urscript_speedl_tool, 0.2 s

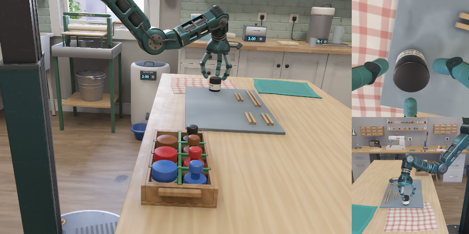R 180 292 1284, 0 100 0, -30 0 -95, 64, tips 0 -40 153, 35 20 152, -35 20 153. Base. Camera 1251, 2 35 93, 100 -4 0

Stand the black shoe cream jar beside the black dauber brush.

speedl(in_tool([0.000, -0.004, 0.045, 0.00, 0.00, 0.00]), a=5)
rq_move(145)
set_thumb([0.000, 0.000, 0.000])
set_index([0.000, 0.000, 0.000])
set_middle([0.000, 0.000, 0.000])
set_base([0.000, 0.000, 0.00])
